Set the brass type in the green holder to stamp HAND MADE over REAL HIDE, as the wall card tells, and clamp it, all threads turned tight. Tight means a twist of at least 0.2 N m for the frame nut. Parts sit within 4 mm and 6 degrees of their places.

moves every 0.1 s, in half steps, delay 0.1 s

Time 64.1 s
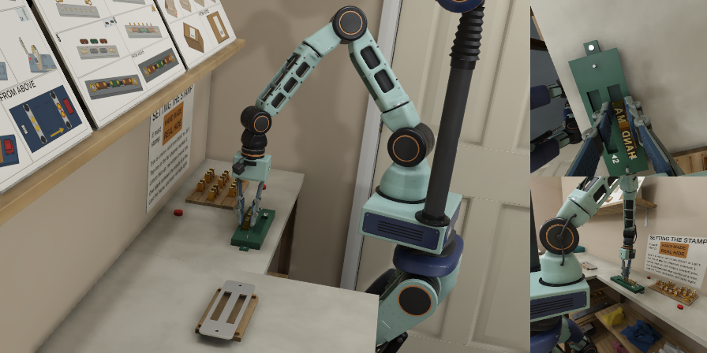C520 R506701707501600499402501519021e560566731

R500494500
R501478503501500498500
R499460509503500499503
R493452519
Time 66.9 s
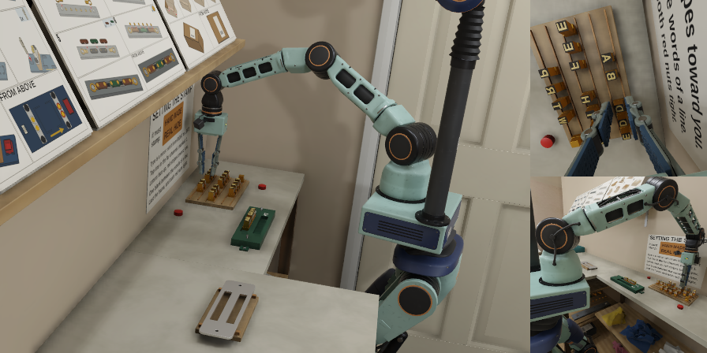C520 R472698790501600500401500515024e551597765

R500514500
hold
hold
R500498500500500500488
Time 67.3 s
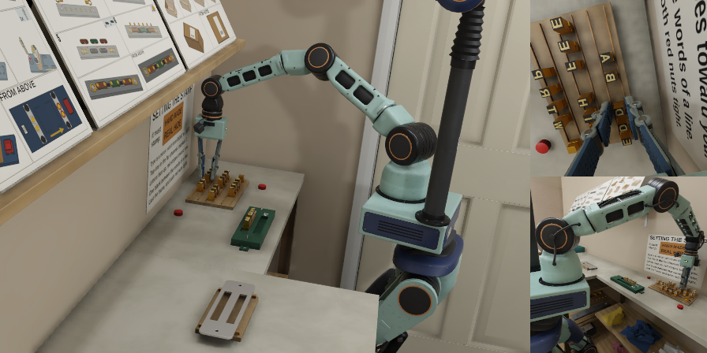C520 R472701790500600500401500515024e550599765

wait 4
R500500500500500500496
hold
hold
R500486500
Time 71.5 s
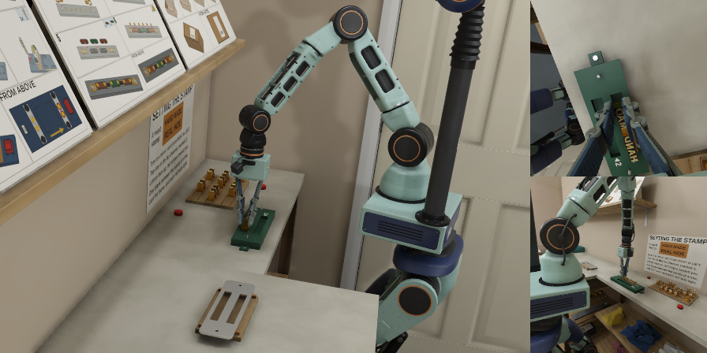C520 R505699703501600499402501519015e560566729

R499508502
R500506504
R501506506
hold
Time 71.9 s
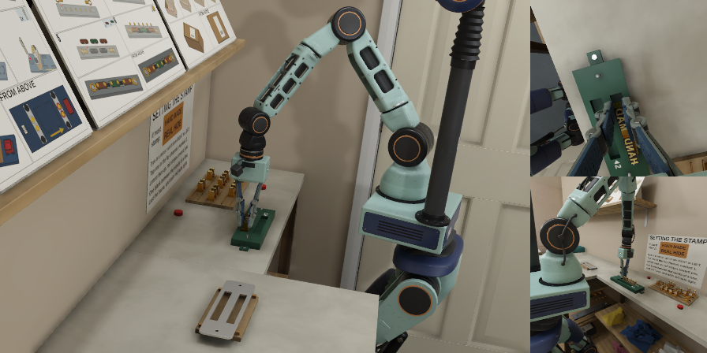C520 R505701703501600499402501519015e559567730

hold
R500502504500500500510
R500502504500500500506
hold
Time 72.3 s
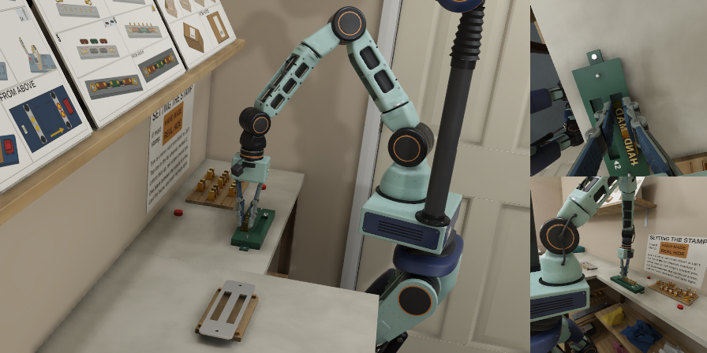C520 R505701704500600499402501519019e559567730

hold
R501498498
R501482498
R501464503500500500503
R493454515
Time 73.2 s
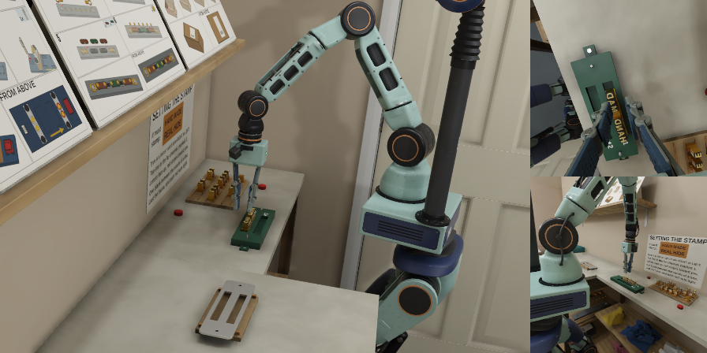C520 R502690711500600499402500519024e565563732

R440496606502500501500e482530548
R440500606e478534547
R440502606e474540545
R443512601e472544542
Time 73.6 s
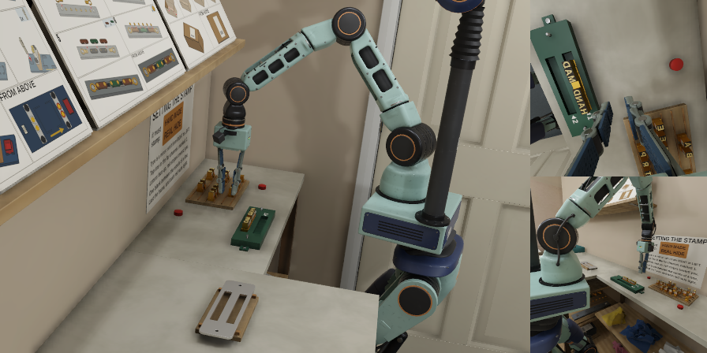C520 R489688733501600499402501519024e561570743

R450520589e470546538
R463526560e474538526
R481528531
R493518512
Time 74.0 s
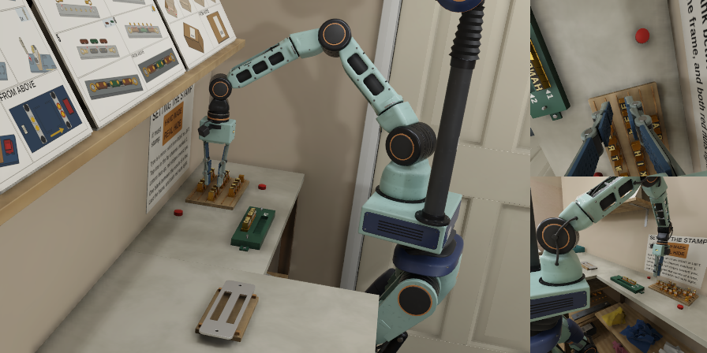C520 R479692752501600499402501519024e555579751

R498506503
hold
hold
hold
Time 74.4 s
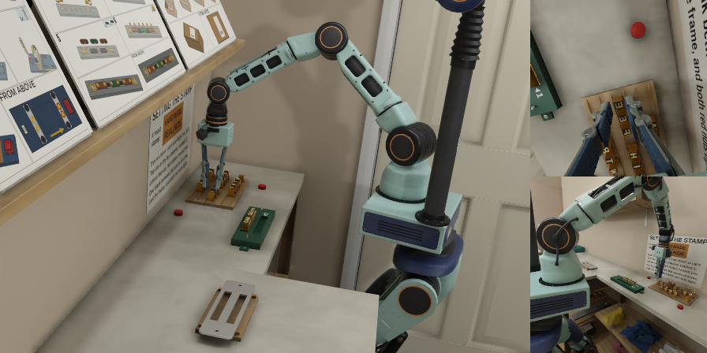C520 R478694753500600500402500519024e554581752

R501514498
R501526498
R501530498
R500526500
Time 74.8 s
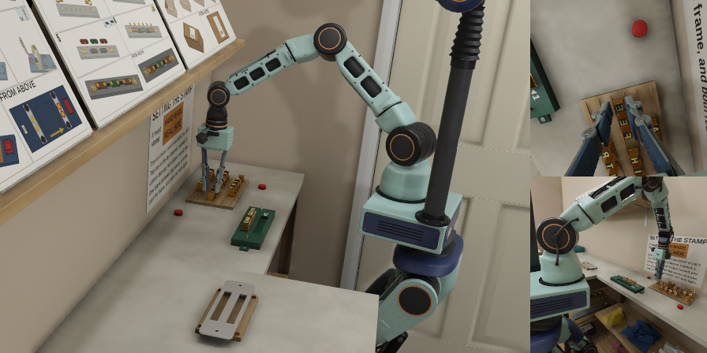C520 R478698753500600500402500519024e553582752

R500516500
hold
hold
R500500500500500500488
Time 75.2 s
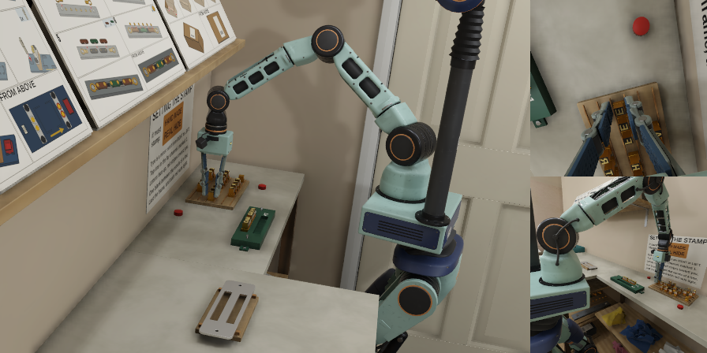C520 R478700753500600500402500519024e552583752

R500500500
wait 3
R500500500500500500496
hold
hold
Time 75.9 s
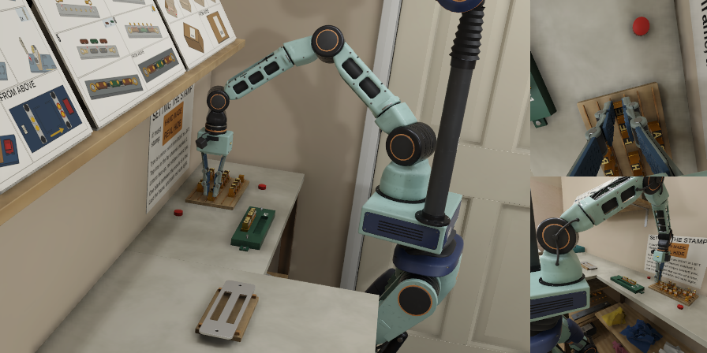C520 R478700753500600500402500519015e552583752

R500486500
R500470500
R500462500
R502460497
R507460485
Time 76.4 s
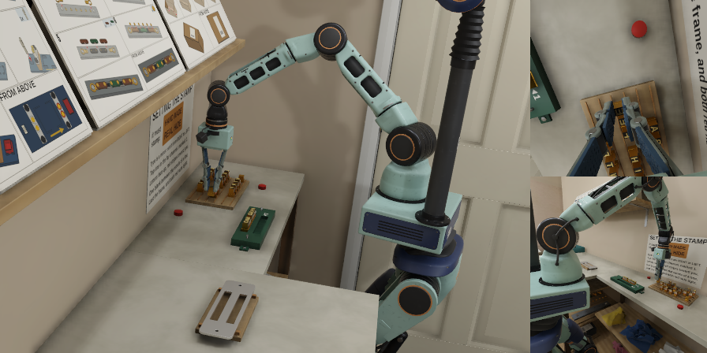C520 R478695753500600500402500519015e554581751

R518462467
R532470437e526462476
R544480410e528460466
R553490394e527460456
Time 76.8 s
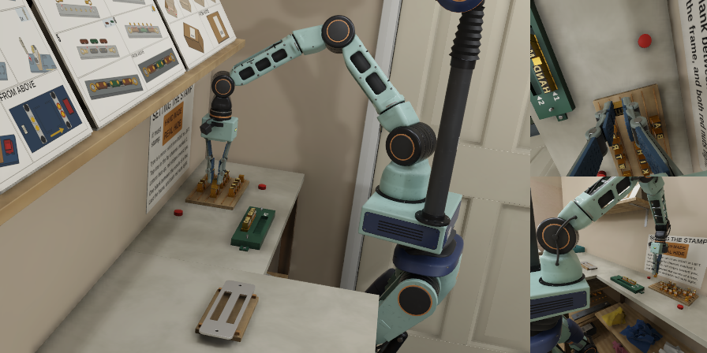C520 R483687743500600500402500519015e560572745

R555494388e524462454
R555498391
R555502391
R555510391
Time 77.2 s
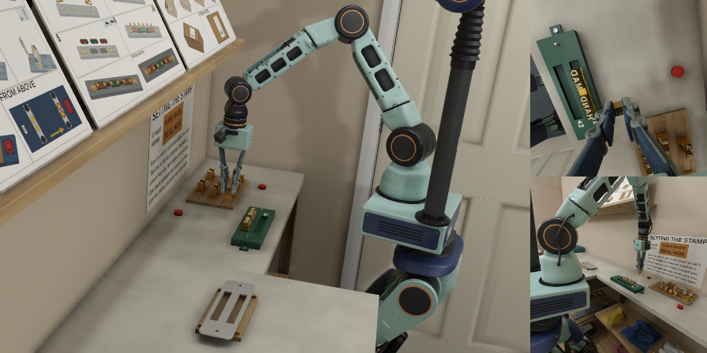C520 R493686722500600500402500519015e563566737

R550518404
R538532427
R522540457
R509542482497500498500
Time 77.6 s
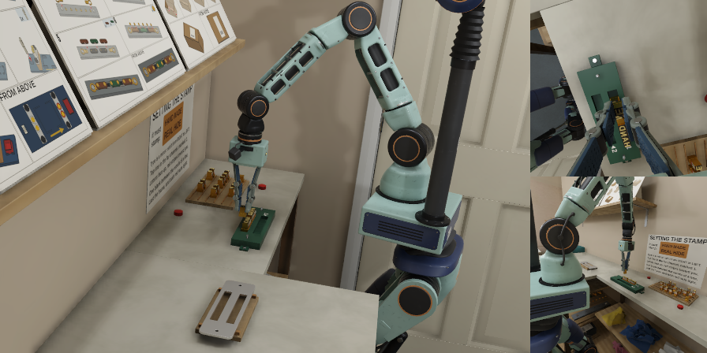C520 R503690701500600501402500519015e564563727

R503536495e476518509
R500522500e486512508
Re496504502
hold
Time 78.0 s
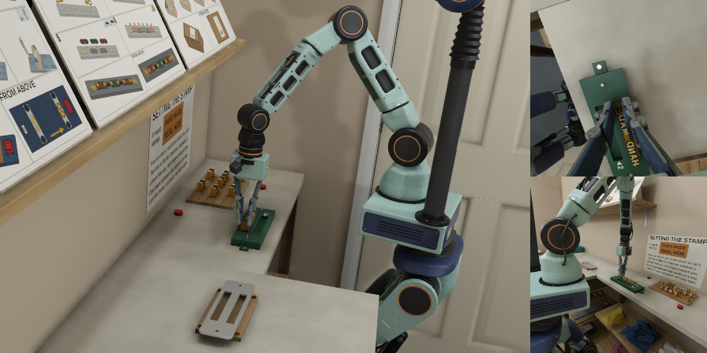C520 R504698699501600499402501519015e559566728

hold
R499500502
R501504503
R501506506
R501508503
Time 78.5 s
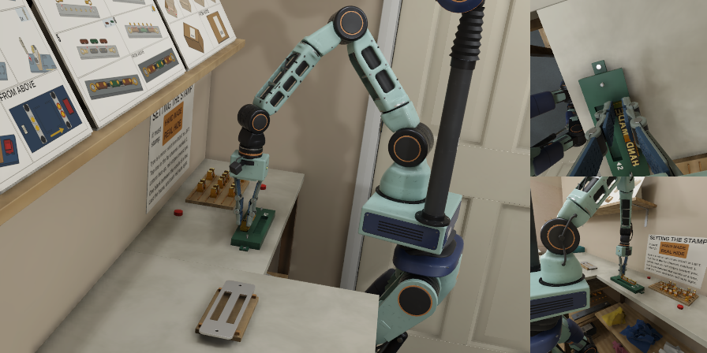C520 R504698699501600499402501519015e559566728

R499506502
R500504500
R500506500
R500508500
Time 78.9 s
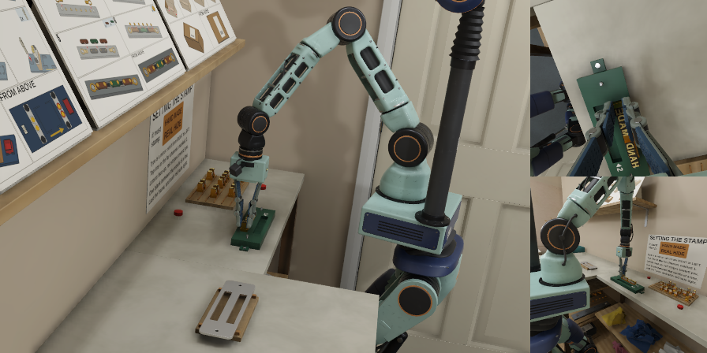C520 R504699700501600499402501519015e559567728

R501508498
R501506498
R500506500
hold
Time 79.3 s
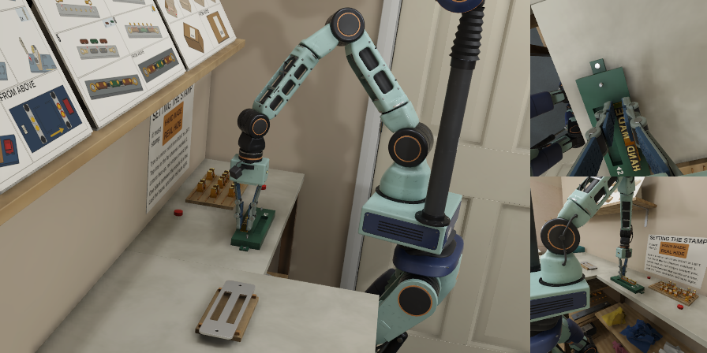C520 R505701700501600499402501519015e558567728

hold
R500500500
hold
hold
hold
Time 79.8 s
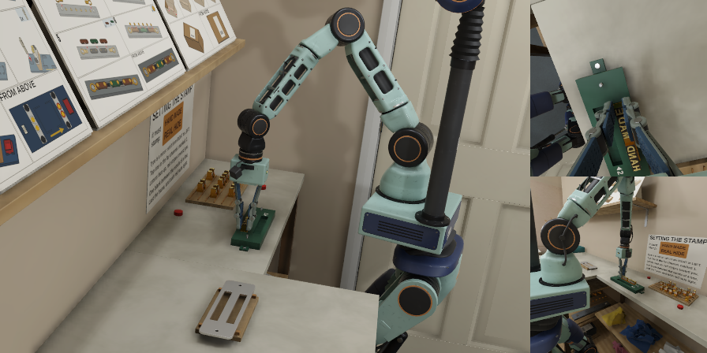C520 R505701700501600499402501519015e558567728

R500500500500500500510
R500500500500500500506
hold
hold
R500494500
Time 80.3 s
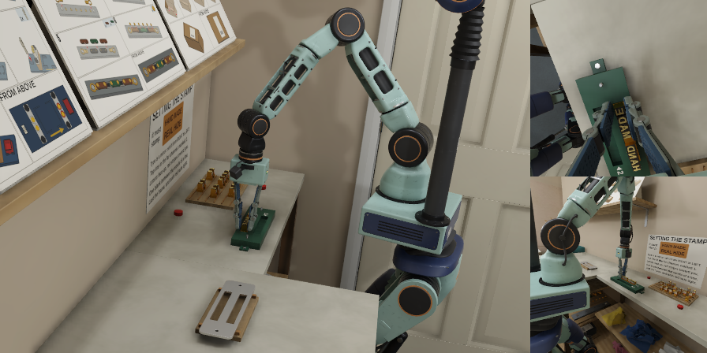C520 R505701700501600499402501519021e558567728

R500476500
R499460506500500500503
R496452521
R493454545
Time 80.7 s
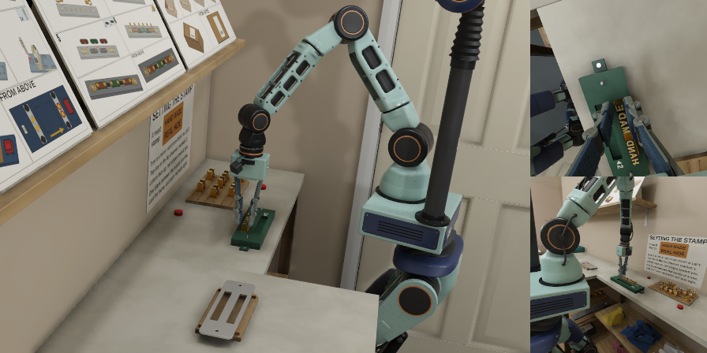C520 R504695701500600499402501519024e563564728

R487464579500500500500
R483478604
R480490621e514506553
R481498622e508514556
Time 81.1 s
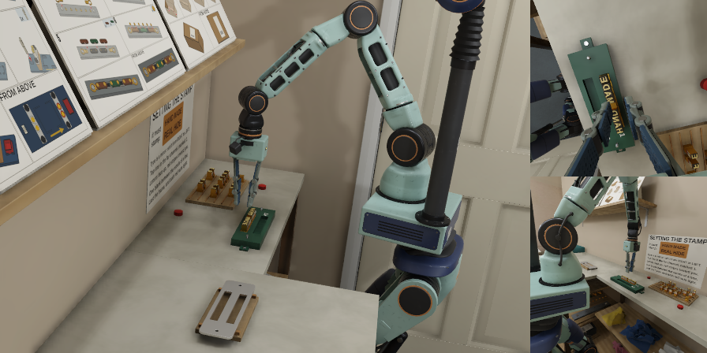C520 R502688716500600499402500519024e567562733

R480500628e505518553
R482500625502500501500e503520549
R480502624e502522550
R481506622e497528550
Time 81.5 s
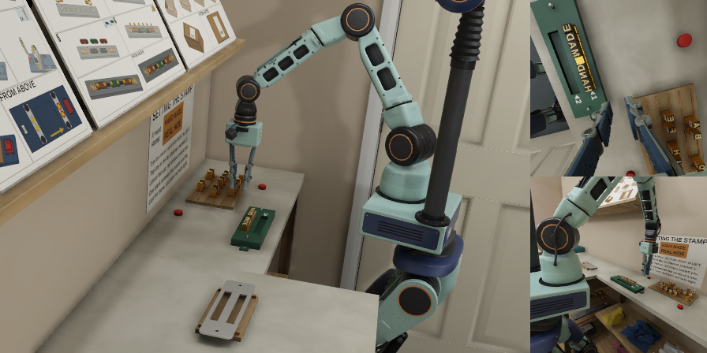C520 R498688743500600499402501519024e569566745

R482514613e492532547
R485520594e488532542
R490528562e488528530
R495528532e490520517
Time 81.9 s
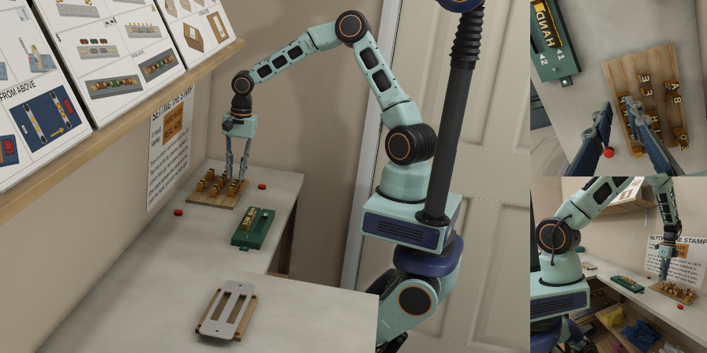C520 R495691769500600499402501519024e567575758

R498514511e495508504
R499502502e499500497
Re501498498
hold
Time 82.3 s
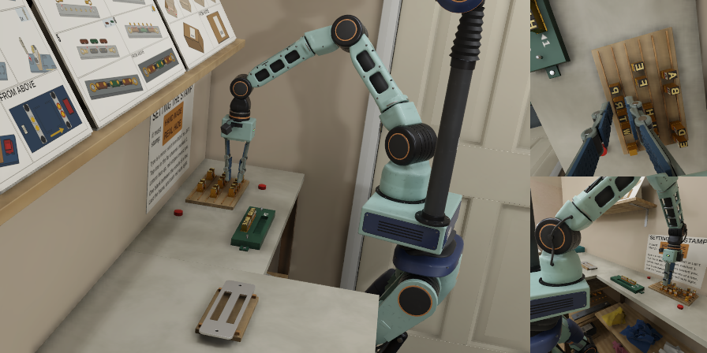C520 R494694772500600499402500519024e566576758

hold
R500510500
R500520500
R500524500
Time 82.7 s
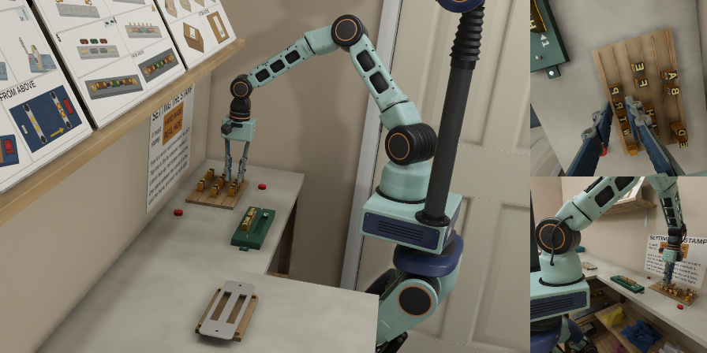C520 R494695771500600499402500519024e566576758

R500520500502500501500
R500516500
R500514500
hold
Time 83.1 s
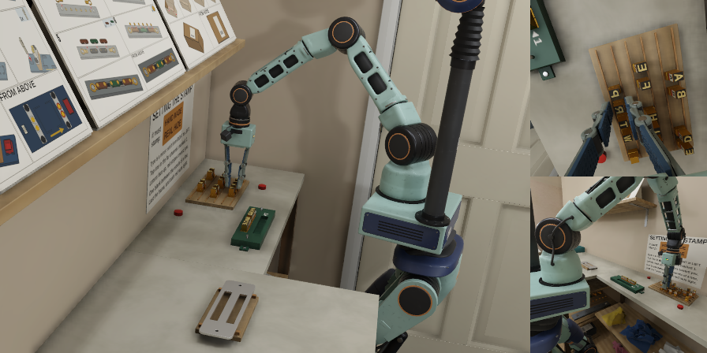C520 R494699771500600500402500519024e564578759

hold
R501500498500500500488
hold
hold
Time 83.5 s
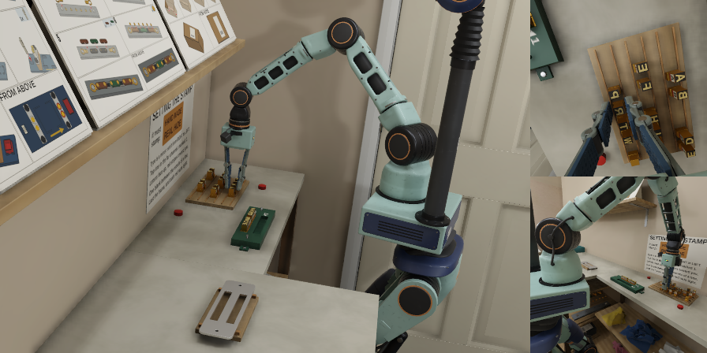C520 R494700771500600500402500519022e564578759

hold
hold
R500500500500500500496
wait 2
R500486500
R500470500
R500460500
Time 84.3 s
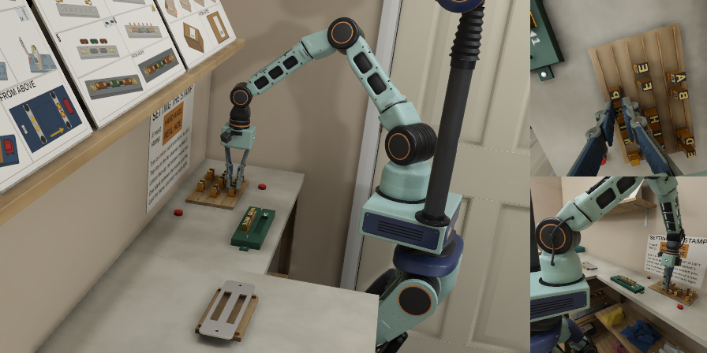C520 R494700771500600500402500519015e564577759

R501460498
R509460482
R520460463e526470481
R539468428
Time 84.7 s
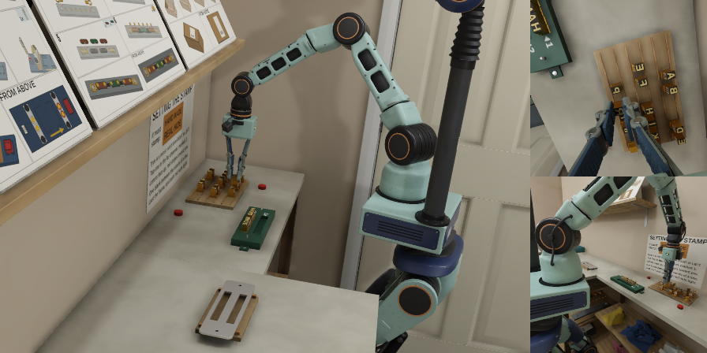C520 R496690769499600500402499519015e569571755

R553480401499500497500
R561490382
R563498382
R563508386
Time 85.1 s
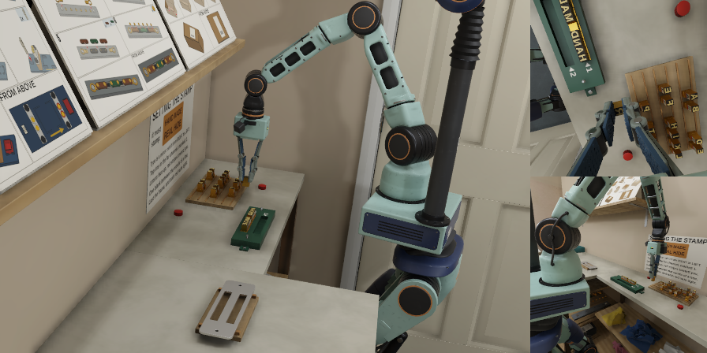C520 R507686747500600501402500519015e577560741

R558518395e515478460
R543532418
R526540450
R512544477497500498500
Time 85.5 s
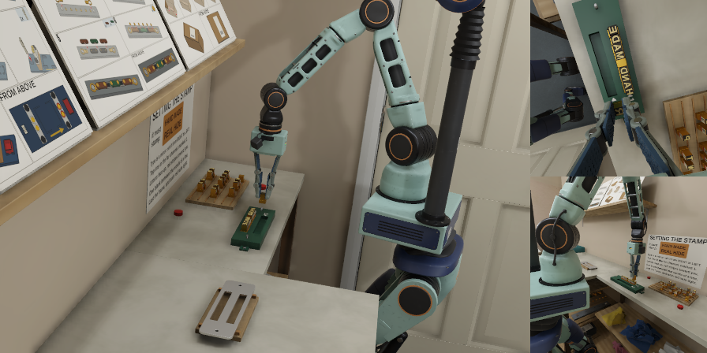C520 R517690728500600501402500519015e578557735

R501538494
R500522500
R500506500
hold
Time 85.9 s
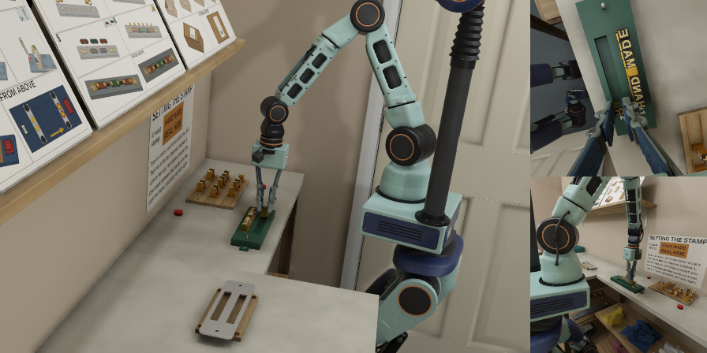C520 R518698725501600499402501519015e573560736

hold
hold
R501502503
R500504504
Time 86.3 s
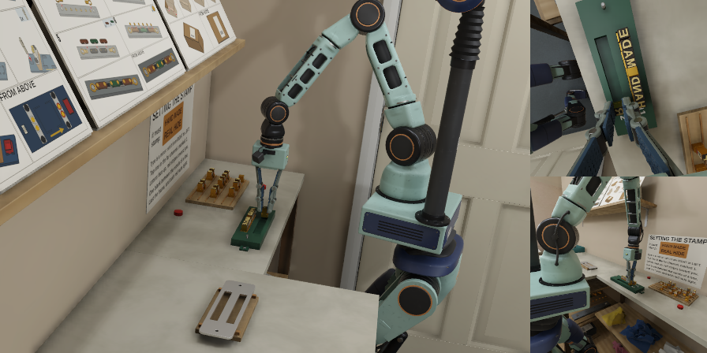C520 R519697725501600500402501519015e573560736

R501506503
R500506500
R500506500
R500506500
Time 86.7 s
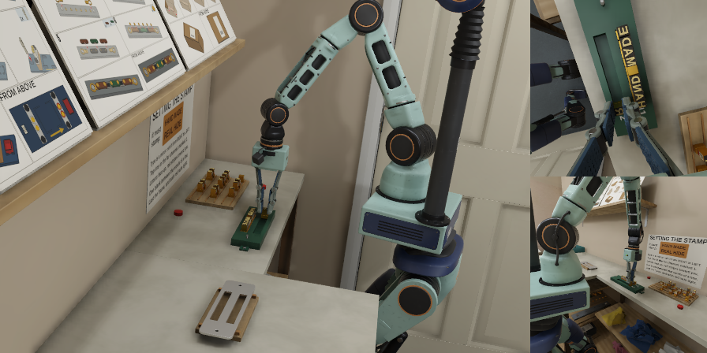C520 R519699725501600500402501519015e572560737

R500506500
R500508500
R501508503
R500506504
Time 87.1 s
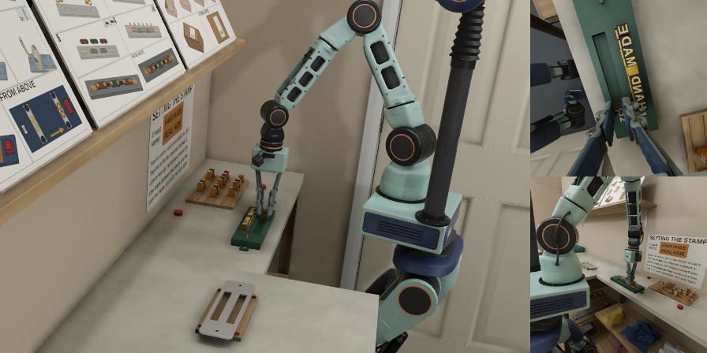C520 R519701726501600500402501519015e571561737

R501502503
hold
hold
R501502503500500500510
R501502503500500500506
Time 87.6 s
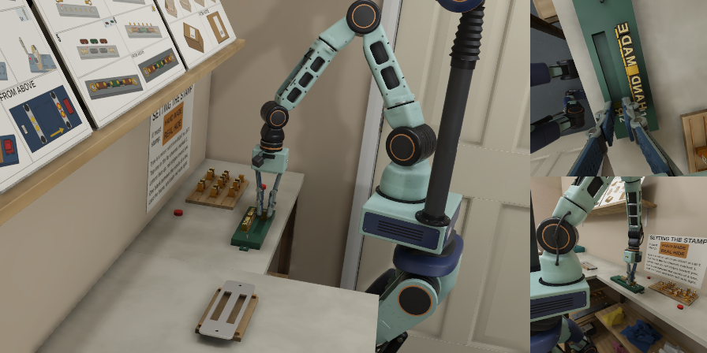C520 R519701726501600499402501519015e571561737

hold
hold
R500490500
R500472500
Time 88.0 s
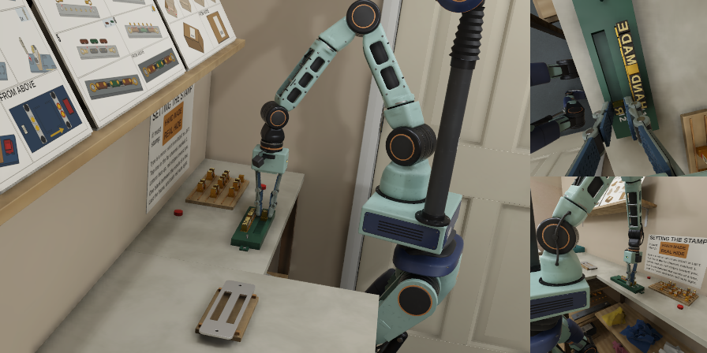C520 R519700726501600499402501519021e571561737

R491456506500500500503
R477448519
R452454541500500500500e508504517
R424468563e481524538
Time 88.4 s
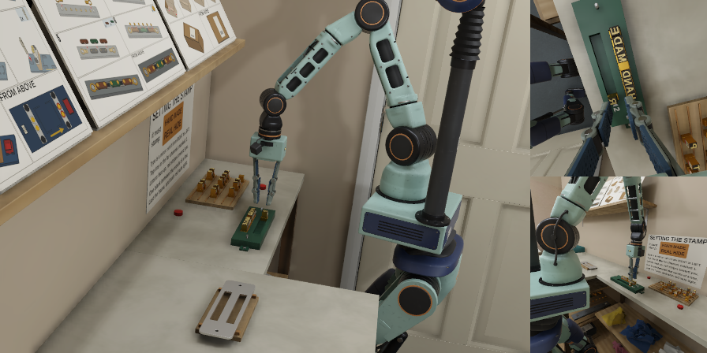C520 R515691729500600500402500519024e576559736

R403484581e457540551
R394494588e444552553
R396504589502500501500e440560548
R399514584e439566542
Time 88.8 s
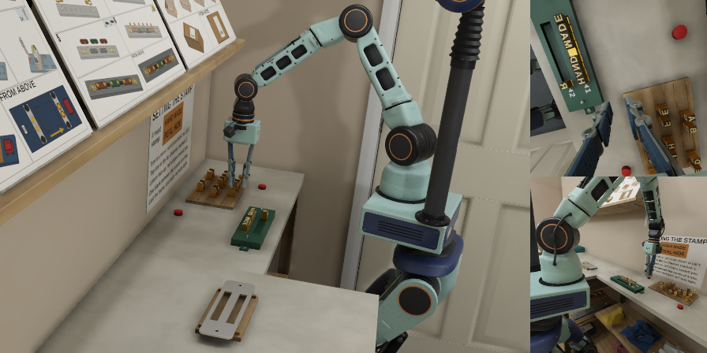C520 R495688747501600499402501519024e568567746

R418524569e447564533
R447532545
R473528521
R490514505
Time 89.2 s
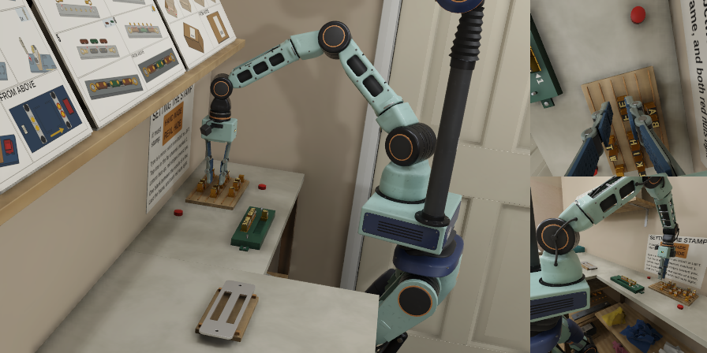C520 R480694760501600499402501519024e556582754

hold
hold
R500512500
R500524500
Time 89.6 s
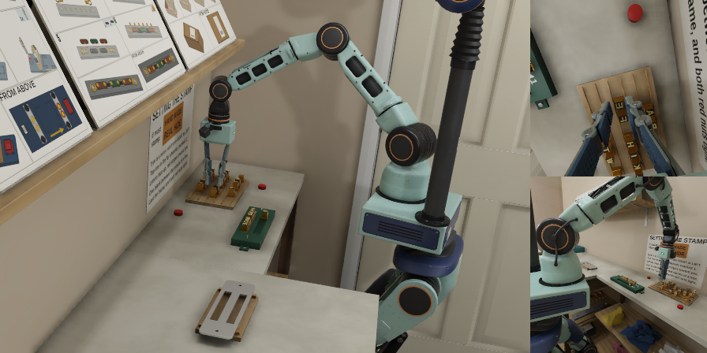C520 R479694760500600500402500519024e555582754

R501530498
R501526498
R500516500
hold
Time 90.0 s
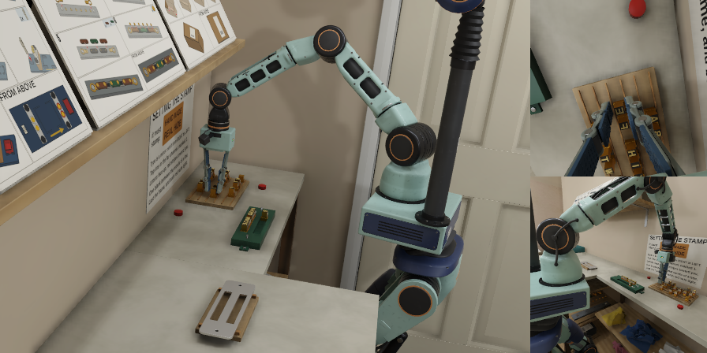C520 R479700760500600500402500519024e553584755

hold
R500498500502500501488
hold
hold
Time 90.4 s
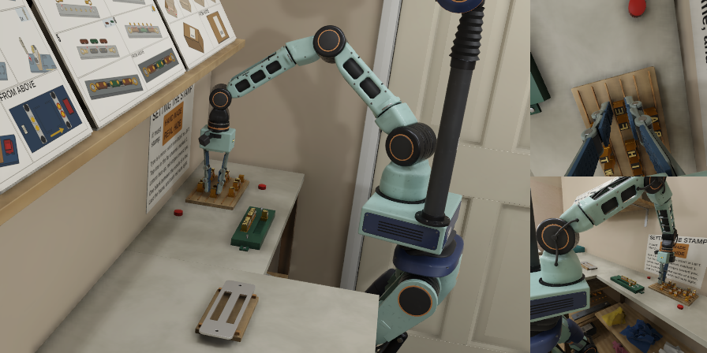C520 R479700760500600501402500519022e554584754

hold
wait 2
R500486500498500499496
R500470500
R500460500500500500500
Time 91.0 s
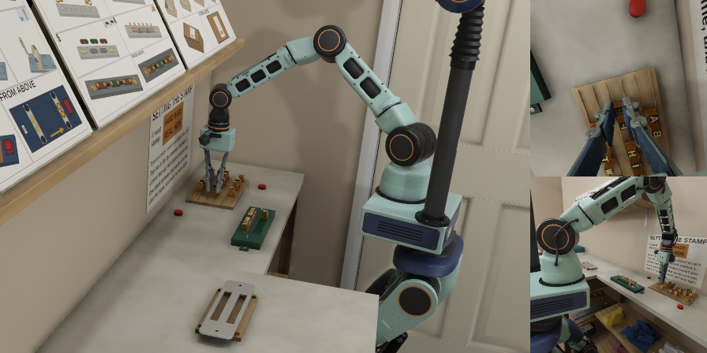C520 R479699760500600500402500519015e554583754

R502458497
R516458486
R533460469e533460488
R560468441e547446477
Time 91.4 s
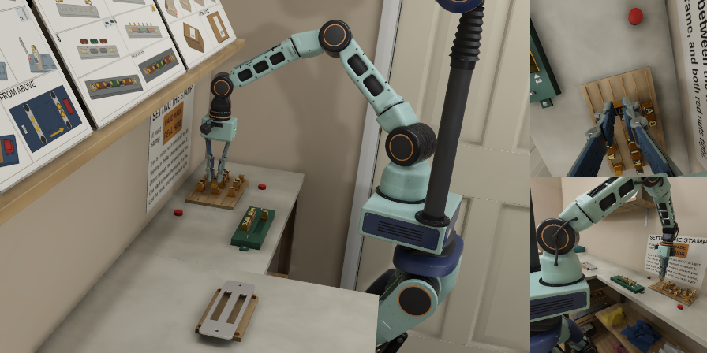C520 R481690759500600500402500519015e557578752

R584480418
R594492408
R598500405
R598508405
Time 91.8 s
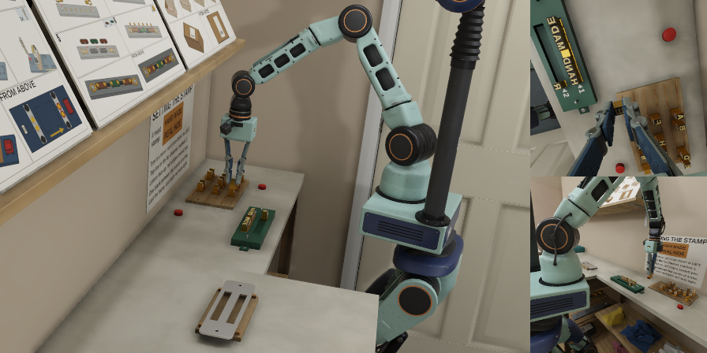C520 R499686740499600501402499519016e572562741

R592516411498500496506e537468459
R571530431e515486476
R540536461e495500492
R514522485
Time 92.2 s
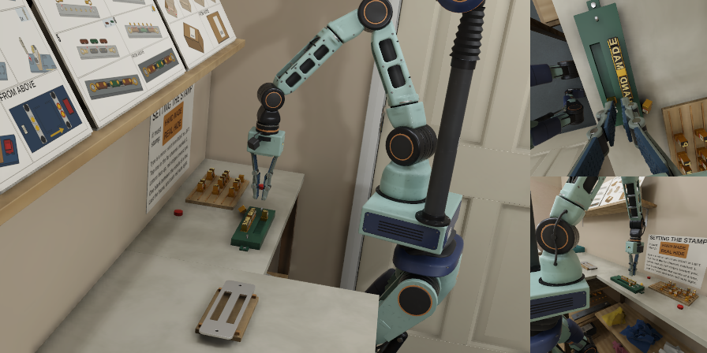C520 R515689724500600501402500519012e577557734

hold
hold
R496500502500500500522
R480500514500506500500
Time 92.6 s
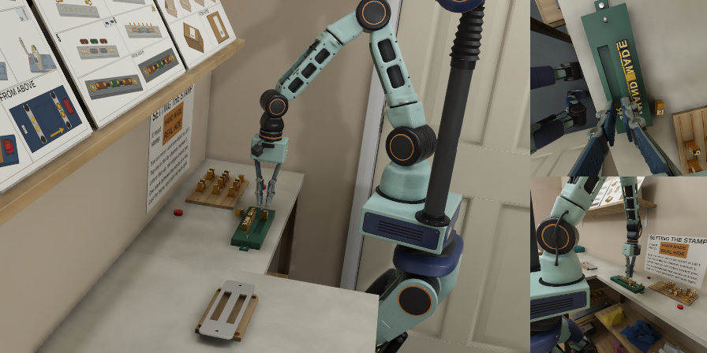C520 R517692722501600500402501519012e576558734

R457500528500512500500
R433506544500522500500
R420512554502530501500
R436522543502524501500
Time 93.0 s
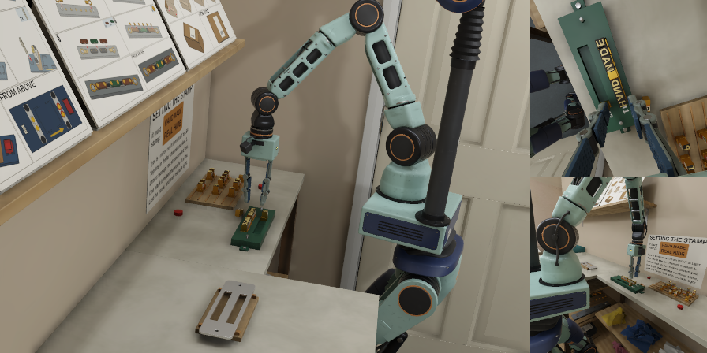C520 R506693730501600500405501531034e568564738

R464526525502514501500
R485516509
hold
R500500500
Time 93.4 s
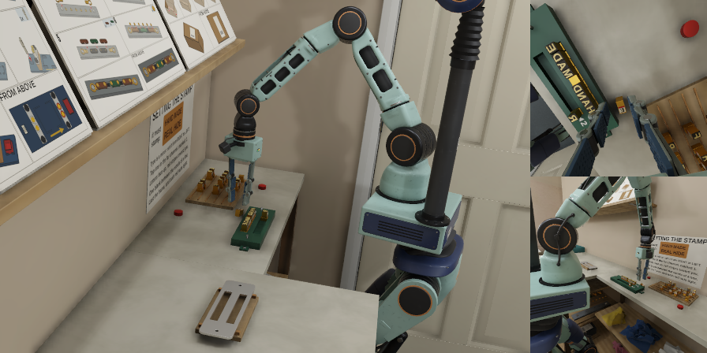C520 R499697734501600500408501540034e563567740

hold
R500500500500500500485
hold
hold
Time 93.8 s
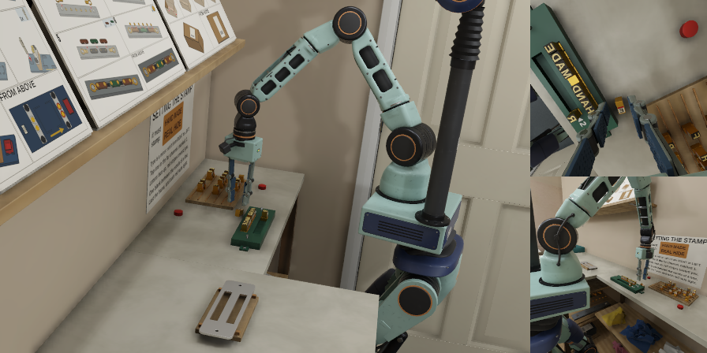C520 R499697734501600501408500540033e563567740

hold
R500502500
R500514500499498502500
R502526501e492512514
